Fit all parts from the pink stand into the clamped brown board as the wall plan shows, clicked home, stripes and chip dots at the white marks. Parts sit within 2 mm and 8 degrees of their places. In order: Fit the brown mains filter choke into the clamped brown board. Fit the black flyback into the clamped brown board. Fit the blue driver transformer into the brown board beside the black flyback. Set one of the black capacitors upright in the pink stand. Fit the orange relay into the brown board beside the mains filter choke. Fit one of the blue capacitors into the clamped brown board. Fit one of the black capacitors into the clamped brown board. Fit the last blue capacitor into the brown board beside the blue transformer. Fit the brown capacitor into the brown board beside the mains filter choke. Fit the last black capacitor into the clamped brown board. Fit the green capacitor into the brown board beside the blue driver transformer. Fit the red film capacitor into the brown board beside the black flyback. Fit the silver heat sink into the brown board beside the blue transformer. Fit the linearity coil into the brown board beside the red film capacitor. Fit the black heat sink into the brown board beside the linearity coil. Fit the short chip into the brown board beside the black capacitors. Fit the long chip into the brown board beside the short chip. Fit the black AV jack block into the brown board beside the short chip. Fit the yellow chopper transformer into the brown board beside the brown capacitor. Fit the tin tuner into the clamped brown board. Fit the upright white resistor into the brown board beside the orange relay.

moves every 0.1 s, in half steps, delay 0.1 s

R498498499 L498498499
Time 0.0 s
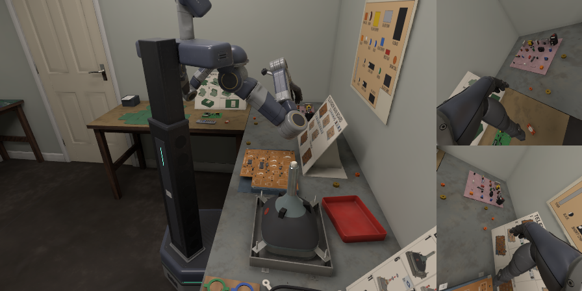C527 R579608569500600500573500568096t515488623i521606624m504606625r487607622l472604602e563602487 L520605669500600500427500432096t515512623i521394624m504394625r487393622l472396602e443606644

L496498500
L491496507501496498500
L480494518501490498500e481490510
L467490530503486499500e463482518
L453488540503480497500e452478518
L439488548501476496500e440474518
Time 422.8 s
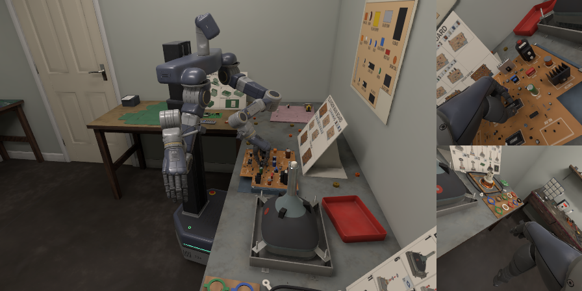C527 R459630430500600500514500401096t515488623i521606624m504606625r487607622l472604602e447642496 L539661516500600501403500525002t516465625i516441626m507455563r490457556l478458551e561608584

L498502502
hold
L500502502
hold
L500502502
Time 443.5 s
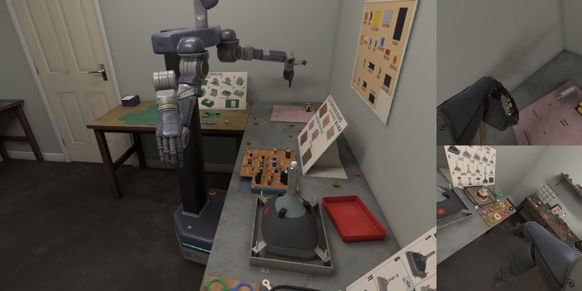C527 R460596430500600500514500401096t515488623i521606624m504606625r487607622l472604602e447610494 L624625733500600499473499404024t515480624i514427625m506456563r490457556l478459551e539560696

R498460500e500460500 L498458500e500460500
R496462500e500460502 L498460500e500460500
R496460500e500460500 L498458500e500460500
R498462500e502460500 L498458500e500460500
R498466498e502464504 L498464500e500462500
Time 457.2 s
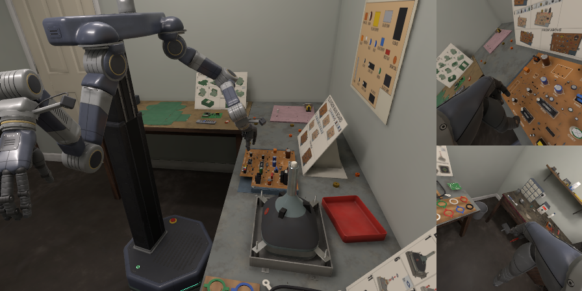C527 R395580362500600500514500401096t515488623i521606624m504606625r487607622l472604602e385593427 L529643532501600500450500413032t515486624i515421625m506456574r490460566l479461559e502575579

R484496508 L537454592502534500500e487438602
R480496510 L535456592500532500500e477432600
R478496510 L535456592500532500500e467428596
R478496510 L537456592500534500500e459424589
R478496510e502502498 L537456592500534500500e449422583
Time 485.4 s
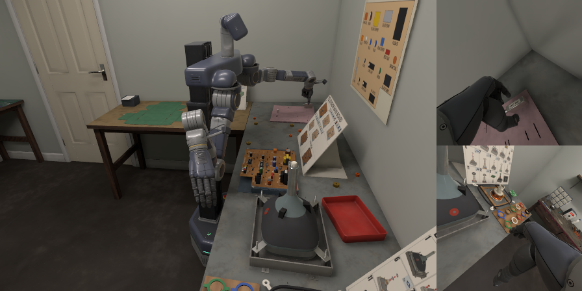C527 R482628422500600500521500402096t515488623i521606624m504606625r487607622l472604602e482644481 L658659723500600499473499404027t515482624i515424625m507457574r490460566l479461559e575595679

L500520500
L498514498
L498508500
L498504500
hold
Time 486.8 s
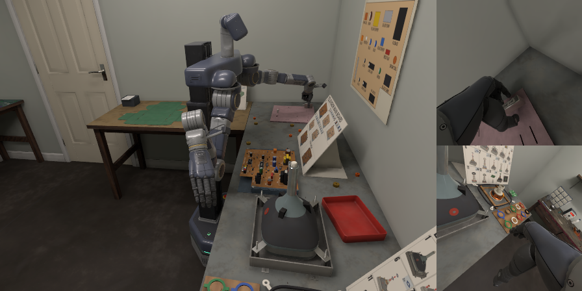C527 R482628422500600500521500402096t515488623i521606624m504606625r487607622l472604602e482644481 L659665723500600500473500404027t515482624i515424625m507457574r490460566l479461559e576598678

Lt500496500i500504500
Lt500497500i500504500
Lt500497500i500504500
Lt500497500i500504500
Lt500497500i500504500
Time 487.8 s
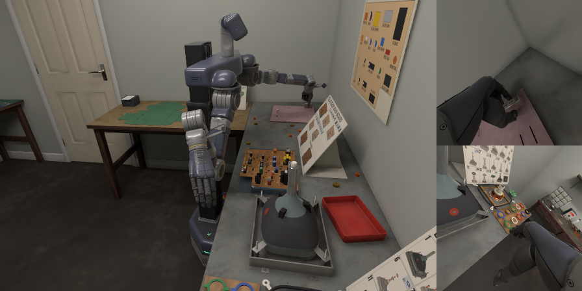C527 R482628422500600500521500402096t515488623i521606624m504606625r487607622l472604602e482644481 L659665723500600500473500404011t515472624i516437625m507457574r490460566l479461559e576598678

Lt500497500i500504500
Lt499497500i500504500
Lt500496500i501505500
Li501505500
Lt500499500i500502499
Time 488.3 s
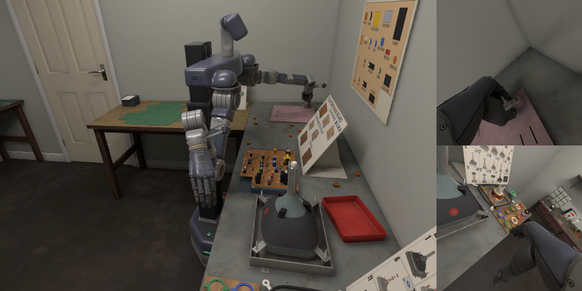C527 R482628422500600500521500402096t515488623i521606624m504606625r487607622l472604602e482644481 L659665723500600500473500404004t515468624i516442626m507457574r490460566l479461559e576598678

Lt501494498i501508497m500500499r500500499
Lt501487496i502513495m500500497r500500497l501500498
Lt502483494i503516493
Li503516494m500500497r500500497l501499497
Lm500500497r500500497
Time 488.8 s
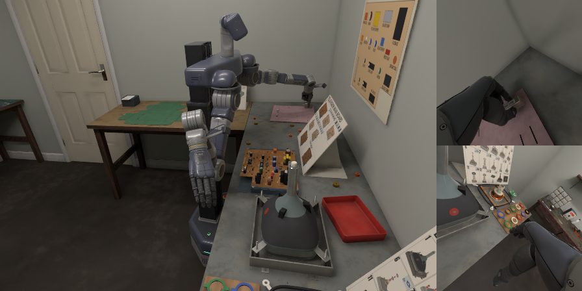C527 R482628422500600500521500402096t515488623i521606624m504606625r487607622l472604602e482644481 L659665723500600500473500404002t515467624i516444625m507457571r490460564l479461557e576598678

Lt501484495m500500497r500500497l500500498
Lt501485495i502517493m500500497r500500497l500500498
hold
Lm500500497r500499497l500499498
hold
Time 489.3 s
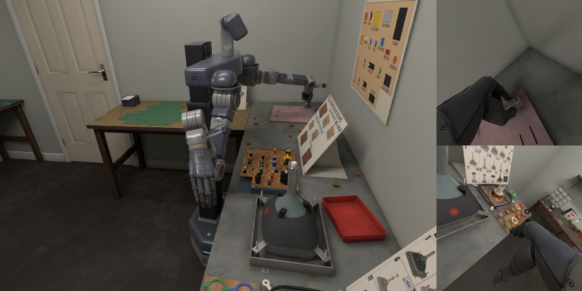C527 R482628422500600500521500402096t515488623i521606624m504606625r487607622l472604602e482644481 L659665723500600500473500404002t515467624i516443625m507457567r490460560l479460554e576598678

Lm500500497r500499498l500499498
hold
Lm500499498r499499498
hold
Lm500499499r499499499l500499499
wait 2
L498496498
L498492498
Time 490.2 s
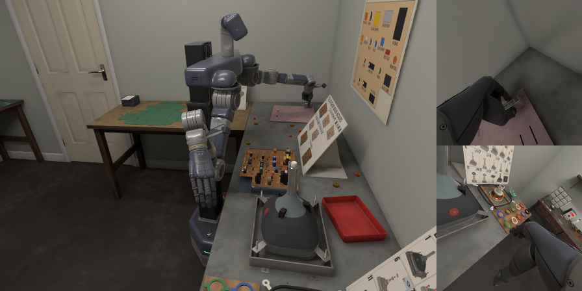C527 R482628422500600500521500402096t515488623i521606624m504606625r487607622l472604602e482644481 L659665723500600500473500404003t515467624i516443625m507455563r490458556l478458551e576598678

L498486500
L498478500
L496470498
L498464500
L498464502
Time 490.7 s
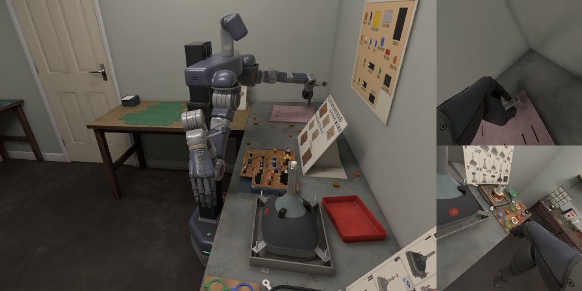C527 R482628422500600500521500402096t515488623i521606624m504606625r487607622l472604602e482644481 L659661723500600500473500404003t515467624i516443625m507455563r490458556l478458551e575596679

L498478500
L498490500
hold
hold
hold
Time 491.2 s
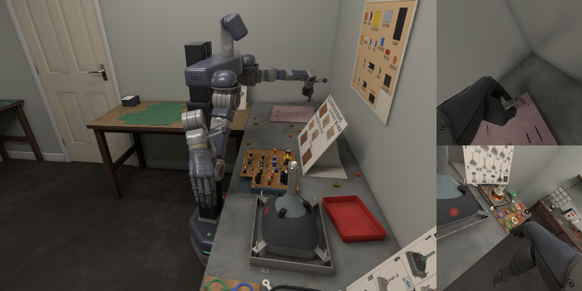C527 R482628422500600500521500402096t515488623i521606624m504606625r487607622l472604602e482644481 L659656723500600500473500404003t515467624i516443625m507455563r490458556l478458551e575594680

R498498500 L498496500
R498488500e502486500 L498486500e502482498
R498474500e502472502 L498470500e502468498
R496462498e500460500 L498458500e502460498
R496452500e499454494 L496452498e500456500
R498448500e499452492 L498448500e500454500
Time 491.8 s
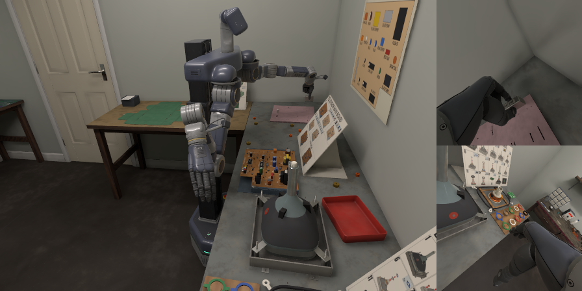C527 R482621422500600500521500402096t515488623i521606624m504606625r487607622l472604602e482639481 L659649723500600500473500404003t515467624i516443625m507455563r490458556l478458551e575588680

R498452500e496456496 L498450500e502456500
R498458500e498458500 L498456500e502458500
R498462500e502460500 L498458500e502460498
R498462500e504462500 L498460500e502460498
R498460500e498460500 L498458498e502460500
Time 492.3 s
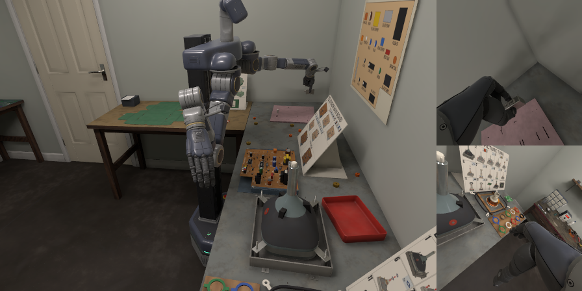C527 R482609422500600500521500402096t515488623i521606624m504606625r487607622l472604602e481626480 L659636723500600500473500404003t515467624i516443625m507455563r490458556l478458551e575576680

R498462500e500460500 L498458500e502460500
R498460500e498460500 L498458500e500460500
R498460500e502460500 L498460500e502462498
R496462500e504460502 L498460500e502462498
R498472500e505466510 L498468500e502464498
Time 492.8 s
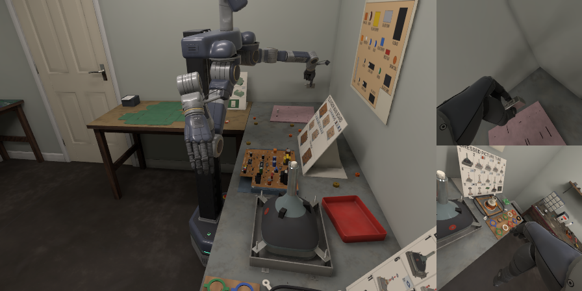C527 R482598422500600500521500402096t515488623i521606624m504606625r487607622l472604602e481615480 L659625723500600500473500404003t515467624i516443625m507455563r490458556l478458551e575565680

R498484500e503478508 L498482498e502476498
L496494498
hold
hold
hold
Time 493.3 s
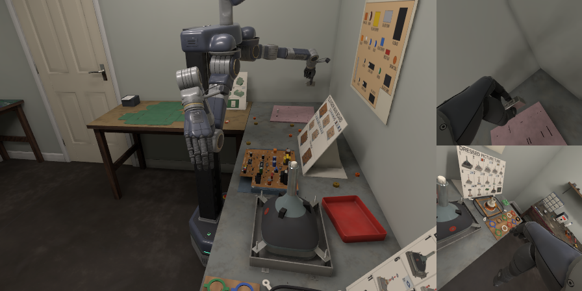C527 R482595422500600500521500402096t515488623i521606624m504606625r487607622l472604602e482610481 L659622723500600500473500404003t515467624i516443625m507455563r490458556l478458551e575560680

L498496500
B498500500
B489500501
B477499502
B464499504
B454499505
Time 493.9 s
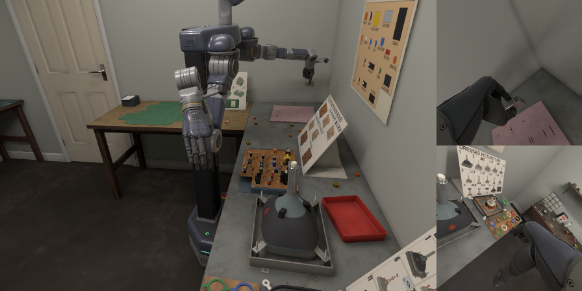C527 R479595423500600500521500402096t515488623i521606624m504606625r487607622l472604602e477610482 L655623724500600500473500404003t515467624i516443625m507455563r490458556l478458551e569559682

B446499505
B441499505
B439499506
B439498506
B442498506
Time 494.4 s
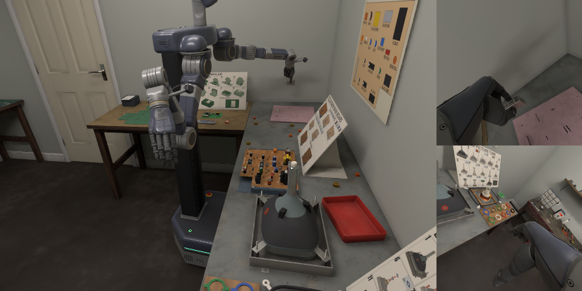C527 R452594432500600500523500403096t515488623i521606624m504606625r487607622l472604602e451610491 L622622737500600500475500403003t515467624i516443625m507455563r490458556l478458551e539559692

B448499505
B457499504
B468499503
B480500502
B492500501
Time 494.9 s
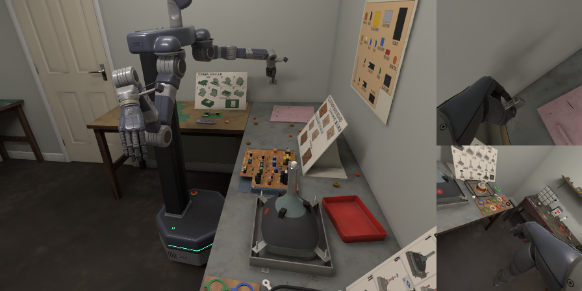C527 R428594439501600500525500403096t515488623i521606624m504606625r487607622l472604602e427610497 L593622747501600500477500403003t515467624i516443625m507455563r490458556l478458551e511559700

hold
hold
hold
hold
hold
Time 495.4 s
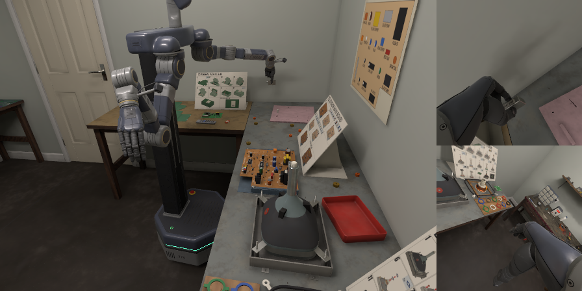C527 R428595439500600500525500403096t515488623i521606624m504606625r487607622l472604602e425610498 L592622747500600500477500403003t515467624i516443625m507455563r490458556l478458551e509559700

L497494477
L502492450
L503496426
L499504409e496502503
L497510399e500502500
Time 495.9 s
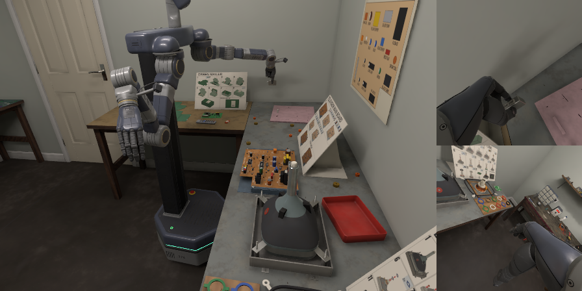C527 R428594439500600500525500403096t515488623i521606624m504606625r487607622l472604602e425610498 L592622737500600500477501403003t515467624i516443625m507455563r490458556l478458551e508559701

L495512395500498500500e509504495
L495512393e511508491
L495512393e516510488
L495514393e524508483
L493516392
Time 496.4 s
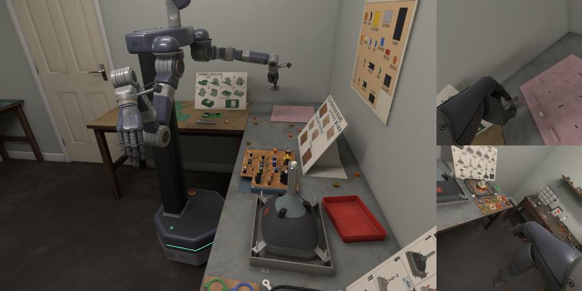C527 R427595439500600500525500403096t515488623i521606624m504606625r487607622l472604602e425610498 L592625708501600501478501402003t515467624i516443625m507455563r490458556l478458551e509561700

L491514394
L489512396e530516474
L487514396e534510470
L485514395e537514464
L483514395e535520460
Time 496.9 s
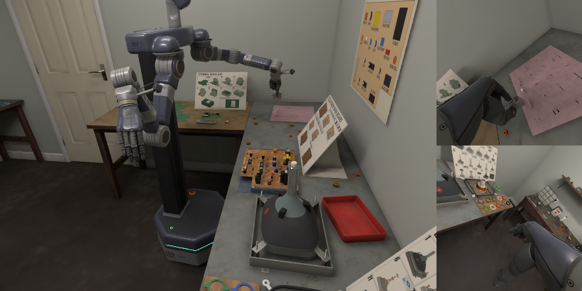C527 R427595439500600500525500403096t515488623i521606624m504606625r487607622l472604602e425610498 L589629679501600501478501402002t515467624i516443625m507455563r490458556l478458551e517565693

L483514395498502500500e536520456
L481514395498504500500e536518454
L477514396500504500500e535520450
L475514398500506500500e533520446
L475514398500508500500e531518443
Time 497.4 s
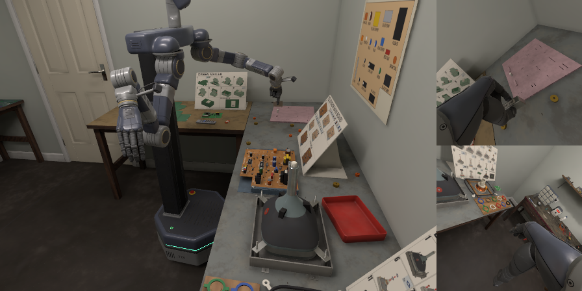C527 R427595439500600500525500403096t515488623i521606624m504606625r487607622l472604602e425610498 L585634649501600501476501403002t515467624i516443625m507455563r490458556l478458551e527570681

L471514398500512500500e530518441
L468514399498514500500e526518441
L466514401498514502500e522518438
L464514403500516502500e520516434
L462516402500518500500e517516432
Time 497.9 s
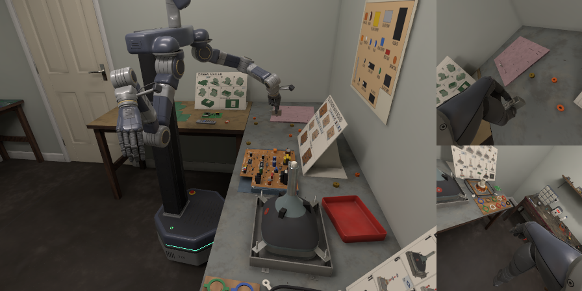C527 R427595439500600500525500403096t515488623i521606624m504606625r487607622l472604602e425610498 L577638621501600500465501406002t515467624i516443625m507455563r490458556l478458551e535575665

L460516404500518500500e513516431
L455516406498514500500e511512427
L454516405498512500500
L451518407
L447518409500496500500
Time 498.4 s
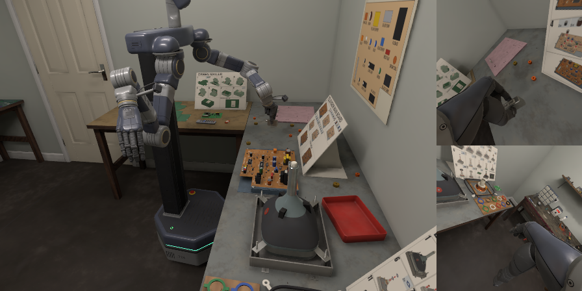C527 R427595439500600500525500403096t515488623i521606624m504606625r487607622l472604602e425610498 L565642593501600500452501412002t515467624i516443625m507455563r490458556l478458551e538579644

L447518411500486500500e486516401
L445522412498478500500e481512399
L444522416498472500500e470512399
L443522422498470500500e462510402
L450522435498474500500
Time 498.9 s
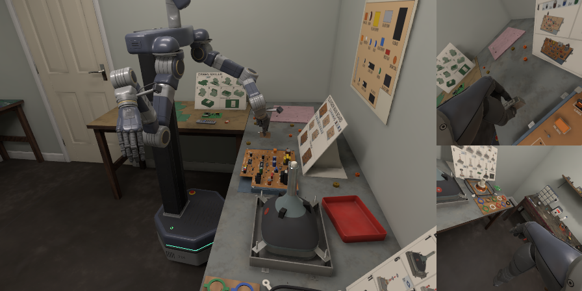C527 R427595438500600500525500403096t515488623i521606624m504606625r487607622l472604602e425610498 L551648568501600501466501406002t515467624i516443625m507455563r490458556l478458551e533584617

L460520449498482500500
L471516462498490500500
L477514473
L486512484500498500500
L491512493
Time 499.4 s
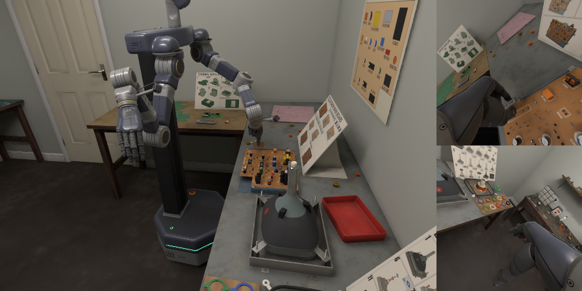C527 R427595438500600500525500403096t515488623i521606624m504606625r487607622l472604602e425610498 L540654554501600500480500402002t515467624i516443625m507455563r490458556l478458551e524585600

L496510498498500500500
L498508500
L500504502
hold
hold
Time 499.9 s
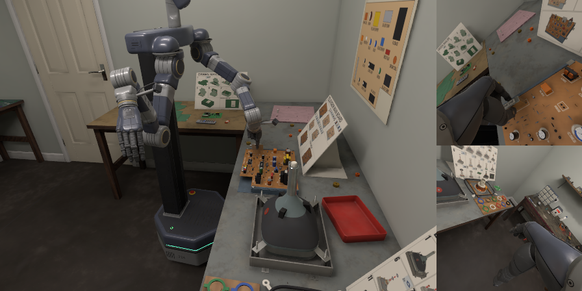C527 R427595439500600500525500403096t515488623i521606624m504606625r487607622l472604602e425610498 L539657553501600500481500402002t515467624i516443625m507455563r490458556l478458551e522586598

hold
hold
L499500504
L499500506
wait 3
L500500500
L502500500
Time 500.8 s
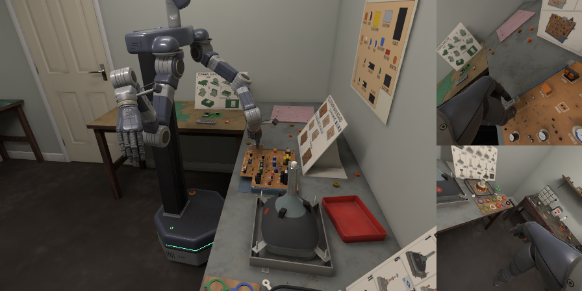C527 R427595439500600500525500403096t515488623i521606624m504606625r487607622l472604602e425610498 L540657553501600500481500402002t515467624i516443625m507455563r490458556l478458551e522586599

L502500500500498500500
L500502502
hold
hold
hold
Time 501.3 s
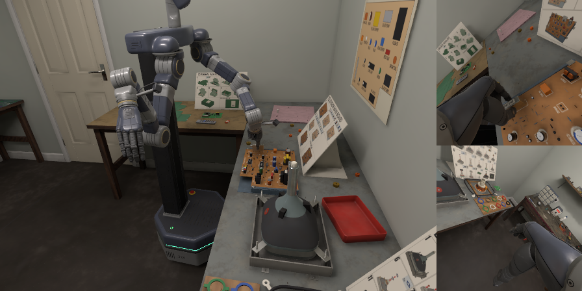C527 R427595438500600500525500403096t515488623i521606624m504606625r487607622l472604602e425610498 L540658553501600500482500402002t515467624i516443625m507455563r490458556l478458551e522586598

L500500502502500498500
hold
L500500502
L499502504500502500500
L499504504
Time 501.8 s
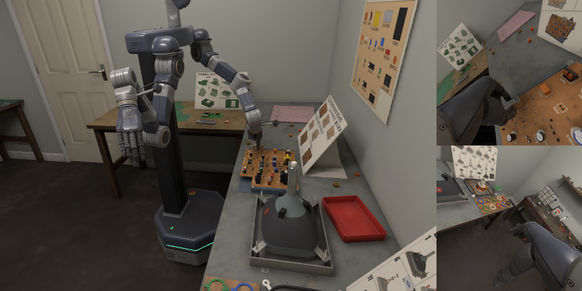C527 R427595438500600500525500403096t515488623i521606624m504606625r487607622l472604602e425610498 L540658553502600501481502402002t515467624i516443625m507455563r490458556l478458551e521586597

L498504502
L498504502
hold
hold
L500500502
